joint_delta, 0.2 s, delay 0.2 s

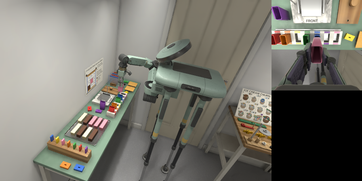R joints 87 107 -57 128 -55 104 -129, 516 -92 218, 0 0 -100, -1 -100 0, 25. Torso joints 617. Base. Camera 163 1105 947, 15 -84 -53, -96 -26 14

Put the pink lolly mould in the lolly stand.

R499501500501501499502496 B499438503
